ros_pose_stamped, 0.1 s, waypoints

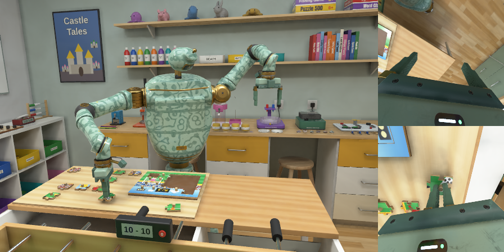R 559 -364 42, 1 1 -100, 99 -13 0, 10. L 354 415 359, 0 0 -100, 0 100 0, 110. Base. Camera 1690 -174 555, -97 14 -21, 15 99 -2
right_pose: {position: {x: 0.5595, y: -0.3636, z: 0.0419}, orientation: {x: -0.750, y: -0.661, z: -0.005, w: 0.002}}
right_gripper: {position: 0.0104}
left_pose: {position: {x: 0.3538, y: 0.4146, z: 0.3591}, orientation: {x: 0.000, y: -1.000, z: 0.000, w: 0.001}}
left_gripper: {position: 0.1100}
base: {forward: 0.0000, left: 0.0000, turn_left: 0.000}

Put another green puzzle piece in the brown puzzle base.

right_pose: {position: {x: 0.5253, y: -0.3076, z: 0.0708}, orientation: {x: -0.836, y: -0.549, z: -0.001, w: 0.004}}
right_gripper: {position: 0.0000}
left_pose: {position: {x: 0.3536, y: 0.4146, z: 0.3592}, orientation: {x: 0.000, y: -1.000, z: -0.001, w: -0.001}}
base: {forward: -0.0004, left: 0.0005, turn_left: 0.000}
